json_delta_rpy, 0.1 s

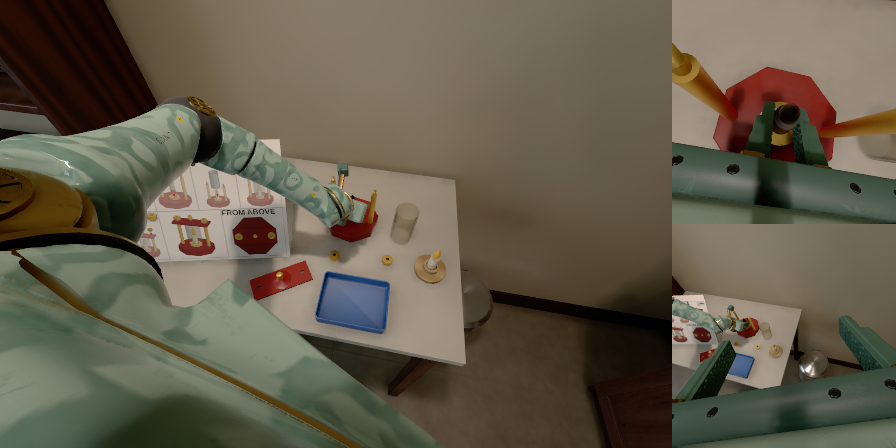R 374 -202 1448, 62 60 -50, 74 -67 11, 110. L 539 321 861, 64 14 -75, 21 -98 0, 20. Base. Head 37 53. Camera 91 44 1488, 48 36 -80, 60 -80 0

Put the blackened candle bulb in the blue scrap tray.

{"left": {"position": {"x": -0.2, "y": -0.2, "z": 5.2}, "grip": 0.00}}
